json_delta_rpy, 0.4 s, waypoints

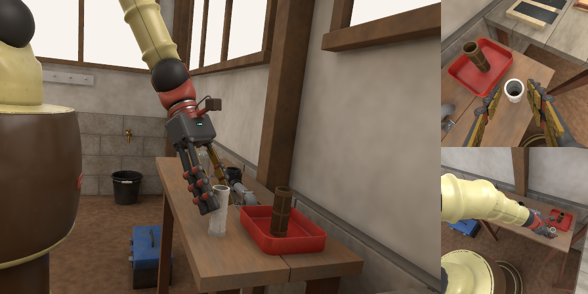R 507 -272 72, 35 -46 -81, -79 -61 1, 54. Camera 364 -792 270, 25 95 -17, 97 -24 10

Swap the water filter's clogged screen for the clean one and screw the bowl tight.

{"arm": {"position": {"x": 3.1, "y": -4.1, "z": -11.9}, "rotation": {"roll": -0.1, "pitch": -0.2, "yaw": 0.1}}}
